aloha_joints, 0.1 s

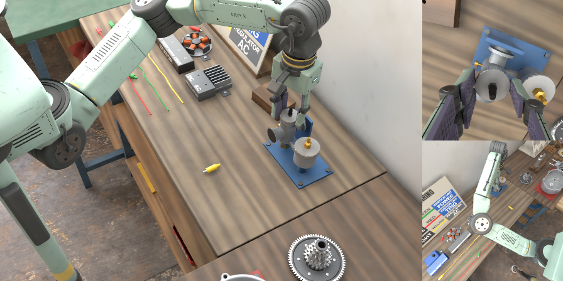R joints -14 111 74 87 -111 -106 -88, 653 -284 983, 0 0 -100, 15 -99 0, 41. Torso joints 559. Base. Camera 93 -710 1710, 40 50 -77, 77 -64 -2
[-0.241, 1.943, 1.292, 1.519, -1.941, -1.848, -1.538, 0.34, 0.559, 0.000, 0.000, 0.000]

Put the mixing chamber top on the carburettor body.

[-0.229, 1.898, 1.252, 1.519, -1.898, -1.887, -1.080, 0.26, 0.559, 0.000, 0.000, 0.000]
